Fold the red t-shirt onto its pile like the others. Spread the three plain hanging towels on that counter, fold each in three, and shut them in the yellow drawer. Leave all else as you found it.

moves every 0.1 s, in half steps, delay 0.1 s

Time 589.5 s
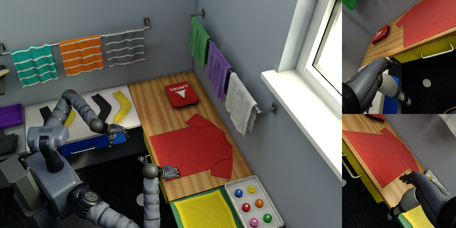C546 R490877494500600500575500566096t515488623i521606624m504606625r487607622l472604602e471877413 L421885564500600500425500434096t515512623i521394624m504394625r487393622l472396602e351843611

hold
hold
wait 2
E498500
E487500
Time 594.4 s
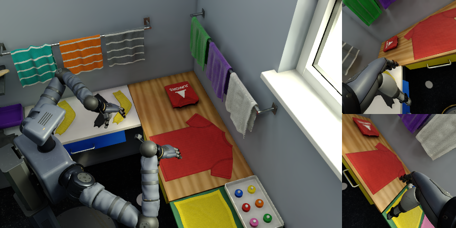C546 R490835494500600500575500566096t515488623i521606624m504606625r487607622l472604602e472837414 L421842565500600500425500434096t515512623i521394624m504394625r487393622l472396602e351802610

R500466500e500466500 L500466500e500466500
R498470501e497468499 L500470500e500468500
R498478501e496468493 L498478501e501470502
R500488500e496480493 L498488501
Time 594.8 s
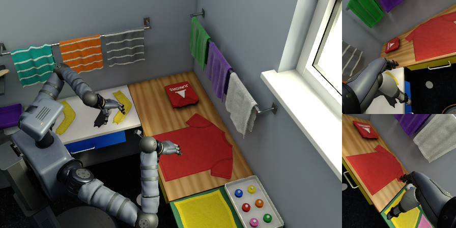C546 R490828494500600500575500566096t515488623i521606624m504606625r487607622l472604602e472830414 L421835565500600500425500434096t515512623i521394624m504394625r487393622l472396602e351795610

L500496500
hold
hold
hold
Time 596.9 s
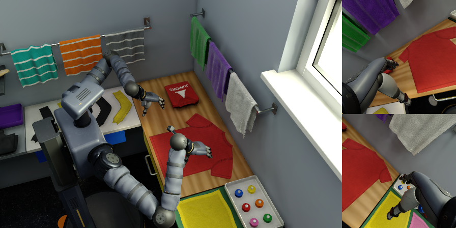C546 R527828489500600500589500547096t515488623i521606624m504606625r487607622l472604602e489827415 L477835574500600500411500454096t515512623i521394624m504394625r487393622l472396602e419793636

B535498452
B525499465
B514499482
R493496501 L490496501
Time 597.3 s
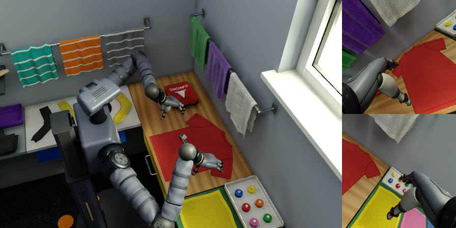C546 R537828474500600500595500532096t515488623i521606624m504606625r487607622l472604602e488827407 L501835566499600500405499468096t515512623i521394624m504394625r487393622l472396602e453793636

R493496504
hold
hold
L504500499
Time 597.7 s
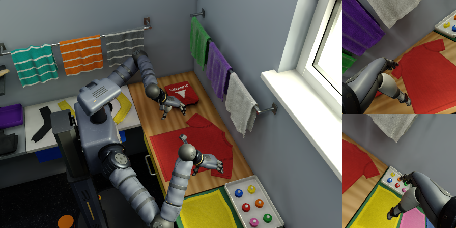C546 R537827474500600500595500532096t515488623i521606624m504606625r487607622l472604602e488827407 L500834566500600500405500468096t515512623i521394624m504394625r487393622l472396602e454793636

hold
hold
hold
hold
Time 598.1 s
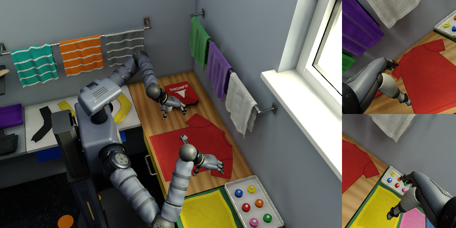C546 R537828474500600500595500532096t515488623i521606624m504606625r487607622l472604602e488827407 L501834566500600500405500468096t515512623i521394624m504394625r487393622l472396602e454793636

hold
B500500500 E507501
E528506
E560512
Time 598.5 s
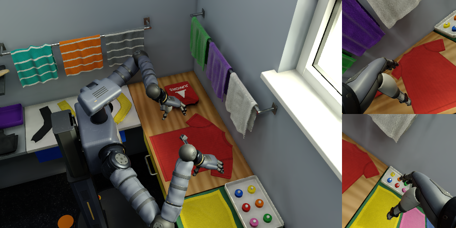C546 R537828474500600500595500532096t515488623i521606624m504606625r487607622l472604602e488827407 L501835566500600500405500468096t515512623i521394624m504394625r487393622l472396602e454793636

E593519
E619524
E635527
E638527
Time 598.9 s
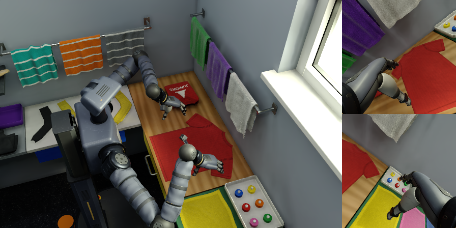C546 R537827474500600500595500532096t515488623i521606624m504606625r487607622l472604602e488827407 L501834566500600500405500468096t515512623i521394624m504394625r487393622l472396602e454793636

E627525
E604521
E570514
hold
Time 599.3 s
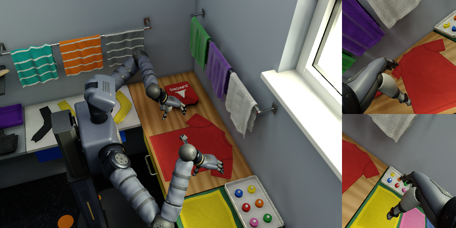C546 R537827474500600500595500532096t515488623i521606624m504606625r487607622l472604602e488827407 L501834566500600500405500468096t515512623i521394624m504394625r487393622l472396602e454793636

hold
hold
hold
hold
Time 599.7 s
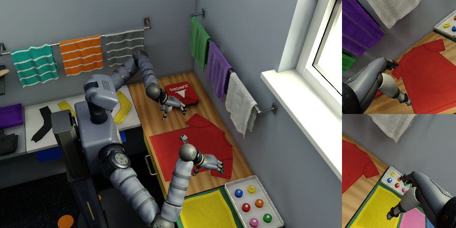C546 R537827474500600500595500532096t515488623i521606624m504606625r487607622l472604602e488827407 L501834566500600500405500468096t515512623i521394624m504394625r487393622l472396602e454793636

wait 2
R487508519500494500500t500508501i500492501m500492500r500492500l500494503 L506508513500504500500t500492501i500508501m500508500r500508500l500506503
R475518538500488500500t500512501i500488501m500488500r500488500l500491505 L513514525500510500500t500489501i500512501m500512500r500512500l500509505
R469522549500486500500t500513501i500487500m500488500r500488500 L515518532500514500500t500488501i500513500m500512500r500512500
R466522552500486500500t500512500i500489500m500488500r500488500l501494503 L516520535500514500500t500488500i500511500m500512500r500512500l501506503
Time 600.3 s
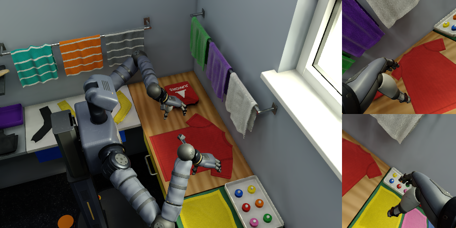C546 R535830477500600500593500536087t515496624i521597626m504599625r488599622l472599605e489828408 L502836568500600500404500472088t515505624i521403626m504401625r488401622l472401605e452795638

R463524553500484500500t500512500i500488500m500488500r500488500l501491503 L517522537500516500500t500488500i500512500m500512500r500512500l501509503
R462528557500480500500t500512500i500487500m500488500r500488500l501489502 L519524538500516500500t500488500i500513500m500512500r500512500l500511502
R458530562500478500500t500512500i500488500m500488500r500488500l500488501 L520526540500518500500t500488500i500512500m500512500r500512500l500513501
R457530566500478500500t500504500i500498500m500499500r500494500 L521528543500520500500t500491500i500505500m500505500r500505500
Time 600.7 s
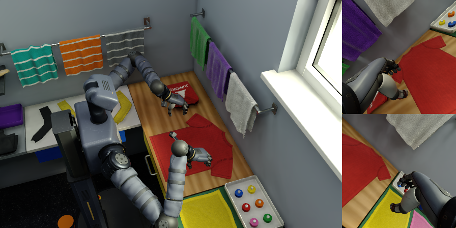C546 R527835490500600500588500548057t515511624i521581625m504583625r488583622l473587610e493832412 L506841576499600500401499483057t515490624i521419625m504417625r488416622l473413610e445801645

R456532568500478500500t501517497i500493499m500496499r500495500l499494499 L521530545499520497500t500498500i500503500m500505500r500505500l500502499
R454534569500478500500t500502500i500498500m500496500 L521530545499520497500t500498500l500502500
R453536571502476501500t500505499i500495499m500496499e526536555 L521530543500522500500t500493499i500505499m500503499l500502500
R453538571501474503500t499495501i500501500m500498500e523538558 L523532544500524500500t500498500i500501500m500501500
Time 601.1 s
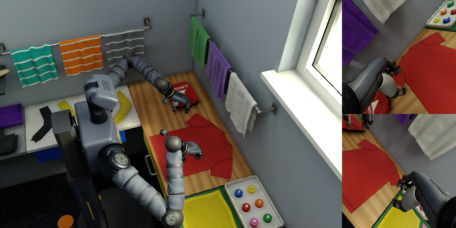C546 R517842505501600499578500562036t516524623i521573625m504577625r488575622l472577609e499838422 L511848586500600500400500499043t515483625i521425625m504425625r488424622l473421609e437807650

R451540570499474502500e522534560 L525534544500524500500i500499500
R451538572500472500500t500497501i500502501e518532559 L524534542500524500500
R453538573502472501500e514534559 L523534539501524498500
R454538569502472501500e510534558 L521534539501526498500
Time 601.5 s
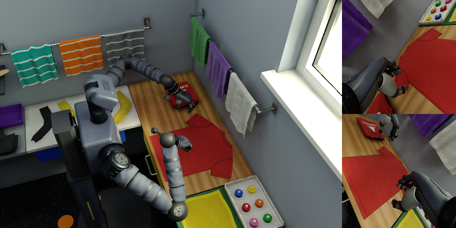C546 R506851521500600499564501577040t515520624i521574625m504575625r488575622l472576609e504845435 L516855596499600500402499518039t515480624i521426625m504426625r488425622l473423609e431811653

R454540567500472500500e506532557 L521536537500526500500
R457540566500472500500e502530556 L523534533500526500500
R459540564500472500500e499530552 L520536528500526500500
R460538563503470499500e497528547 L520534523501524498500
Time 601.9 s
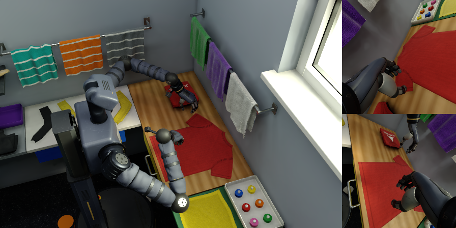C546 R496860536500600499546501589040t515519625i521574626m504575625r488575622l472576609e506852448 L521863604500600500407500537040t515480625i521426625m504426625r488425622l473423609e430815653

R461538559502472501500e494524544 L520532523501520498500
R461538554500472500500e494522542 L518534523500518500500
R463536553500472500500e493520540 L518534521500518500500
R466536552502474501500e491520539 L517532518500518500500
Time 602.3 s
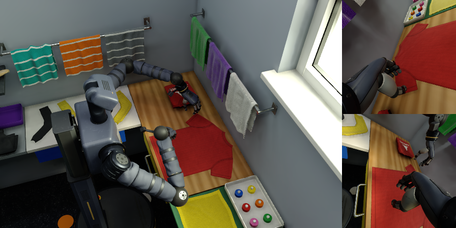C546 R487869549500600499525501597040t515519625i521574626m504575625r488575622l472576609e505858459 L526870609500600500414500552040t515480625i521426625m504426625r488425622l473423609e432819652

R469534549502474501500e492518535 L515530518500516500500
R470532545502474501500e495510534 L514530515500516500500
R471530543500476500500e508490528 L514526515501514498500
R474530540500478500500e510482527 L512528515500514500500
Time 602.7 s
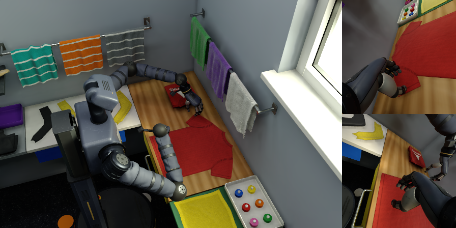C546 R480876560500600500505500600040t515519625i521574626m504575625r488575622l472576609e504861468 L529878613500600500422500562040t515480625i521426625m504426625r488425622l473423609e436823650

R477528537502478501500e511484523 L511526512500514500500
R478528533502478501500e513480523 L509526509500514500500
R482524530500480500500e516474522 L510522508500512500500
R482522528500482500500e513472523 L508520507500510500500
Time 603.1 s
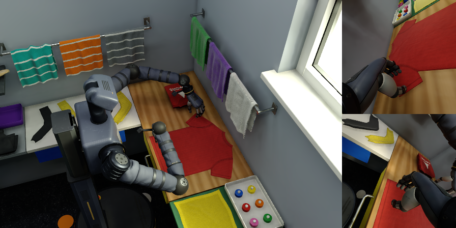C546 R474883569500600500487500599040t515519625i521574626m504575625r488575622l472576609e506857474 L532884616500600500429500571040t515480625i521426625m504426625r488425622l473423609e440827648

R484522524502484501500e514472522 L507520504501510498500
R485520520502484501500e513474519 L507518504501510498500
R488516517500486500500e506482519 L506516502500510500500
R491514516500488500500e501492517 L504512501500508500500
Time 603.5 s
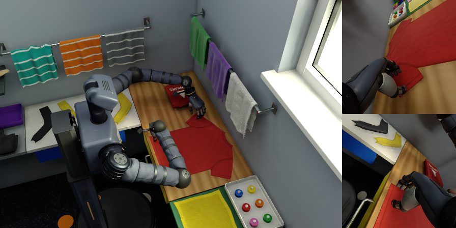C546 R471888574500600500474500597040t515519625i521574626m504575625r488575622l472576609e509851479 L534888617500600500435501576040t515480625i521426625m504426625r488425622l473423609e442830645

R495508509e501498509 L502508501
hold
hold
hold
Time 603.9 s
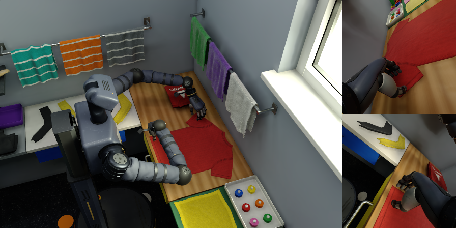C546 R469890577500600500469500595040t515519625i521574626m504575625r488575622l472576609e510850481 L534890618500600499438501578040t515480625i521426625m504426625r488425622l473423609e444831644

R500504500 L500504500502500501500
R500510500 L500508500
R498514499e501498498 L500512500
R501514498e503494499 L500514500
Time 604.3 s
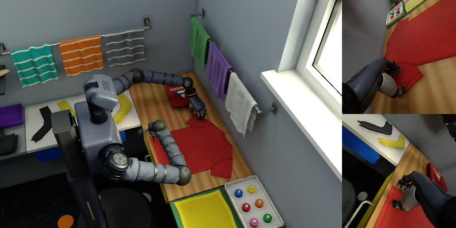C546 R469891577500600500469500595040t515519625i521574626m504575625r488575622l472576609e509850481 L534891618500600500438500578040t515480625i521426625m504426625r488425622l473423609e444831644

R500512500e501498498 L500512500
R500510500e501500498 L500510500
hold
hold
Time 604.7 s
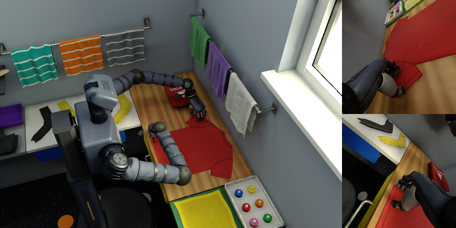C546 R469894577500600500469500595040t515519625i521574626m504575625r488575622l472576609e510849481 L534893618500600500438500578040t515480625i521426625m504426625r488425622l473423609e444832643

R498500499
hold
L500500500
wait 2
R500504500 L500502500
R500506500
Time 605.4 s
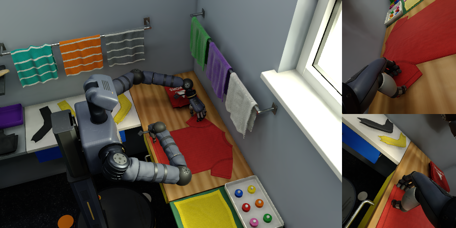C546 R469894577500600500469500595040t515519625i521574626m504575625r488575622l472576609e510849481 L534894618500600500438500578040t515480625i521426625m504426625r488425622l473423609e444832643

R500506500
R500506500
R500506500 L498502499
R501506498
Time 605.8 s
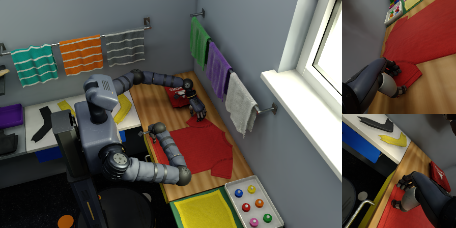C546 R469895577500600500469500595040t515519625i521574626m504575625r488575622l472576609e509850481 L534894618500600500438500578040t515480625i521426625m504426625r488425622l473423609e444833643

R501508498 L500502500
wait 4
Rt500500499 L500502500
L502504501499502502500
Ri500500499 L502506501
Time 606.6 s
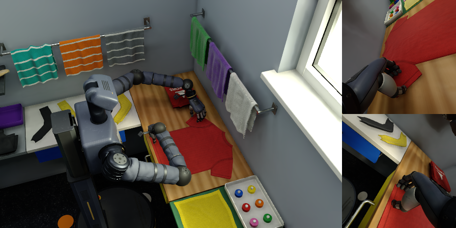C546 R469895577500600500469500595040t515519624i521574626m504575625r488575622l472576609e509850481 L534895617500600500438500578040t515480625i521426625m504426625r488425622l473423609e444833643

hold
L500502500
Rt501504500i500498500m500499500r500495500l500495500
Rt501512499i500494500m500497500
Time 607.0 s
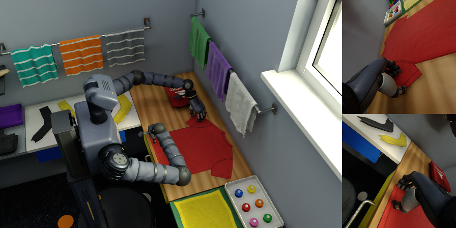C546 R469896577500600500469500595041t515519624i521574625m504574625r488575622l472576609e509850481 L534895618499600500439500579040t515481625i521426625m504426625r488425622l473423609e445833643

Rt502519497i500490499m500495499
Rt502517497m500495499r500497500l500498500
Rt501508498i500495499m500496499r500496500l500496500 Lt500498500i500501500m500502500r500502500l500501500
Rt501514495i500490498m500493499r500495500l501495500 L500502500t500495500i500504500m500505500r500505500l500504500
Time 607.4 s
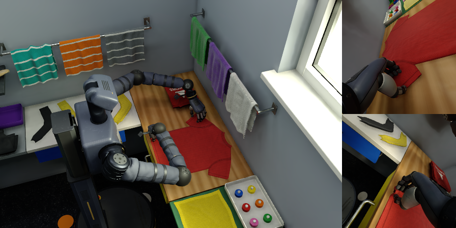C546 R469896577500600500469500595016t516536621i521565624m504569624r488569622l472571609e509850481 L534895618499600500439500579040t515481625i521426625m504426625r488425622l473423609e445833643

R503506499t503525489i499484495m500490498r500496500 L500504500r500505500l500504500
Rt503523489i499485495m500490498r500496500l500496500 Lt500495500i500504500m500505500r500505500l500505500
R500506500t502519490i499486495m500492498r500496500l500496500 Lt500495500i500504500m500505500r500505500l500505500
R502506501t503520490i500485495m500493499r500496500l500496500 Lt500495500i500504500m500505500r500505500l500505500
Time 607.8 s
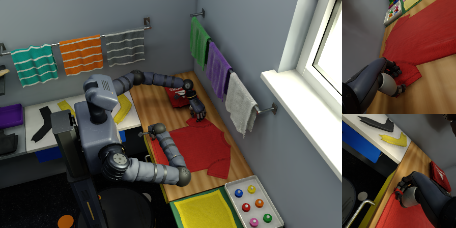C546 R469896576500600500469500595000t517545619i520560623m504560623r488563622l472565609e509851480 L534895618499600500438499579030t515476625i521430625m504431625r488431622l473428609e445833643

Rt503521489i500483494m501493498r500496500l500496500 L500506500t500495500i500504500m500505500r500505500l500505500
Rt503522489m501493498r500496500l500496500 Lt500495500i500504500m500505500r500505500l500505500
Rt503523488i499481494m501492498r500496500l500496500 Lt500495500i500504500m500505500r500505500l500505500
R500506500i499481493m500492497 Lt500495500i500504500m500505500r500505500l500505500
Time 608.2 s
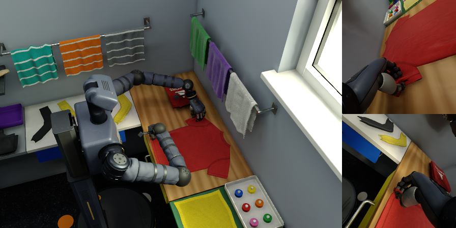C546 R469896576500600500469499595000t517545619i521560624m505559623r488558622l472560609e509850480 L534895617499600500439499579019t515471625i521436625m504437625r488438622l472435609e445833643

Rt503524487i499480493m500491497r500498500l500498500 Lt500494500i500504500m500505500r500505500l500505500
R502506501t503526486i500479492r500498500l500498500 Lt500494500i500504501m500505500r500505500l500506500
Rm500491497r500498500 Lt500494499i500504500m500506499r500506500l500506500
Rt503527485i498479491m500491496r500497500l500498500 Lt500493500i500506500m500506500r500506500l500506500
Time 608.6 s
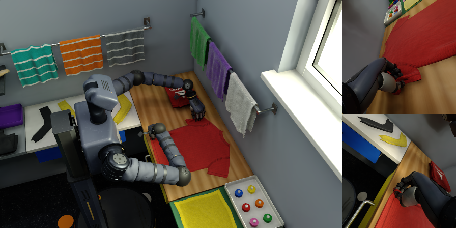C546 R469896577500600500469499595000t516546620i525557625m504557624r488555622l472557609e509850480 L534895617499600500439500579008t515465625i521440626m504443626r488444622l472442609e445833643

Rt504526485m501489496r500497500l500497500 Li500506500m500505500r500506500l500506500
Lt500494500i500506500m500505500r500506500l500506500
Rt505526485i496481491 Lt501492499i500507499m500506499
Rm500489495 L501506503t501496499i500508498m500506499
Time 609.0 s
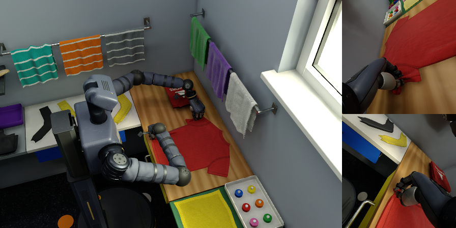C546 R469896577500600500469500595000t515547620i523556625m505557625r488552622l472554609e509850481 L534895617500600500438500579000t514462626i521446626m504448626r487452622l472450610e445833643

Ri496480491 Lt502484495i499509497m500505498
L499506502t503468487i498517493m501509495
Rt505527485r500499500l500499500 Lt505455476i497524488m501512492
Lt506454475i498525488
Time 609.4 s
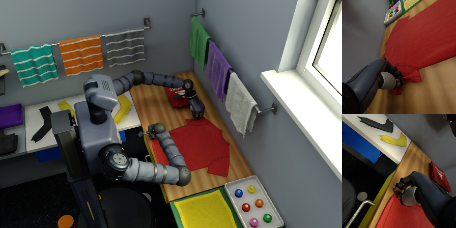C546 R469896577500600500469500595000t515547620i524555625m503556625r488552622l472554609e509850481 L534895617499600500439500579000t514461626i520447626m504449626r488453622l472451609e445833643

Rt505527484m501489495 Lt506455475m501513493
Rt505527484i495480491m501488495r500499500 L500506500
L500508500m501513493
Rt505528484i496479491l500499500
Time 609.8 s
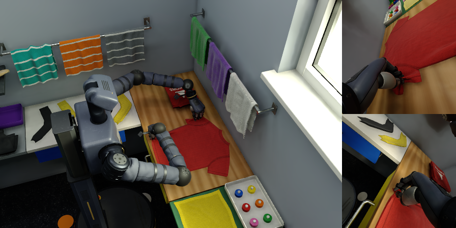C546 R469895577500600500469500595000t514547621i523556625m503556625r488551622l472553609e509850481 L534895618500600500438500579000t515459626i522446627m502451625r488453622l472451609e445833643

Ri497478490r500499499
Rm502488494
Rt507529483i498477489m502487494r500498500l501499500
hold
R503506499
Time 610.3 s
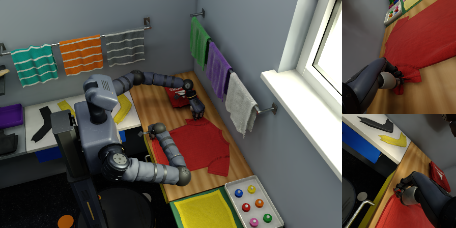C546 R469895577500600501469499595000t514547621i522556626m504556626r487550622l472552609e509850481 L534895618499600500438500579000t515459626i522446627m502451625r488453622l472451609e445833643

hold
hold
hold
R503508499
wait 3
R503506499
hold
hold
R503504499502500501500e506490496 L501498498
R503500497504502501500e509484492 L502490494500502500500
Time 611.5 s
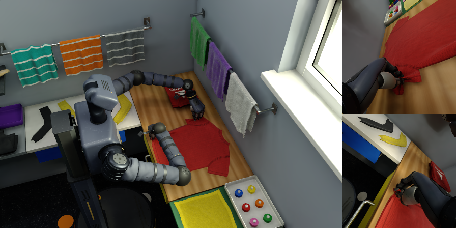C546 R469895577500600501469499595000t514547621i522556626m504556626r487549622l473551609e509850481 L534895618499600500438500579000t515459626i522446627m502451625r488453622l472451609e445833643

R503498497506504502500e508486488 L504480493
R501494496508504503500e506488487 L503474491500502500500
R501490496508504503500 L504472487500504500500i496527487
R501490496509504503500e506492483 L505472485500504500500
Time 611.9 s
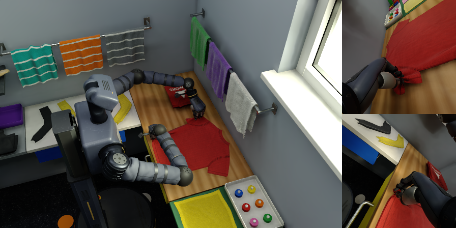C546 R470894576498600506471494596000t514547621i522556626m504556626r487549622l473551609e511847478 L535891616499600500440499580000t515459625i522446627m502451625r488453622l472451609e446832643

R501490496511506504500e506490481 L506472481500504500500
R502490494510506501500e505492478 L507476479500504500500
R501490492512504502500e502496475 L508478475500504500500
R503492491513504504500e503494472 L509480473502506501500
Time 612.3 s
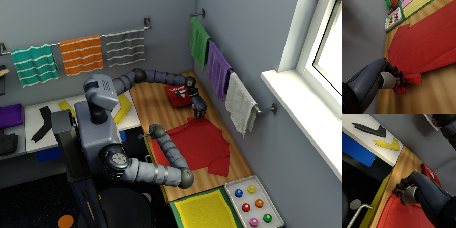C546 R470892576497599514475486596000t514547621i522556626m504556626r487549622l473551609e512845474 L537885611499600500442500582000t515459625i522446627m502451625r488453622l472451609e448829642

R504492489515502505500e504492468 L511482468506508502500
R504490487518500504500e504490463 L513484460509508505500
R504490482520500504500e501492458 L515484454509508505500
R504490480522500505500e495502452 L516488451509508505500
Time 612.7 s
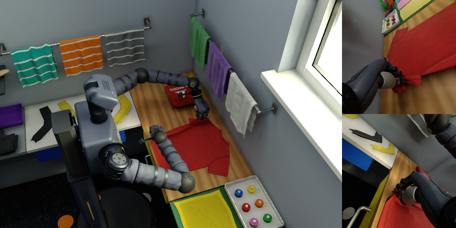C546 R471890573494596526477473594000t514547621i522556626m504556626r487549622l473551609e513844467 L539881604497600505447494585000t515459625i522446627m502451625r488453622l472451609e452827639

R504492480521500507500 L517490449509508505500
R504498480519500506500 L517494449511508506500
R504500482518500504500 L516500453511508506500
R504502482516500503500 L515504454511508506500
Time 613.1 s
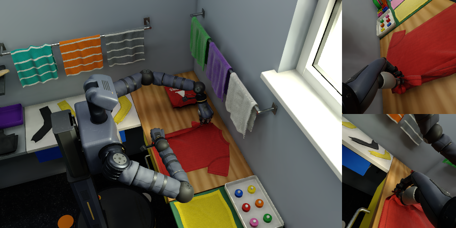C546 R471888570490591540479458588000t514547621i522556626m504556626r487549622l473551609e511845456 L543879593493599513453486587000t515459625i522446627m502451625r488453622l472451609e461824632

R505504485514500503500 L515510456511510504500
R505504485513500504500 L515514456509510503500
R504506482513500504500 L511520460509510503500
R503508484512500502500 L511522461509508503500
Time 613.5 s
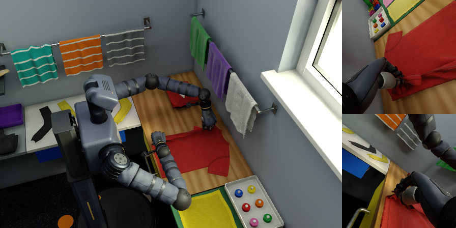C546 R472889566488586550480448583000t514547621i522556626m504557626r487549622l473551609e508848448 L546882584491597521460477589000t515459625i522446627m502452625r488453622l472451609e468823622

R503508486512500502500 L512524464509508503500e525498456
R503510486511500504500 L511526468507508504500
R503510486509500503500 L510524472508506503500
R502508488508500503500 L507526473508506503500
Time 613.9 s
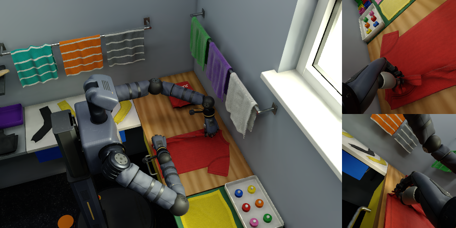C546 R473891563486580558481441578000t514547621i522556626m504557626r488549622l473551609e505850442 L548887576490596528466470589000t515459625i522446627m502452625r488453622l472451609e474824612

R501508490508500503500 L508524475506506502500
R501508492508500501500 L507520479506504502500
L502512488504502501500
hold
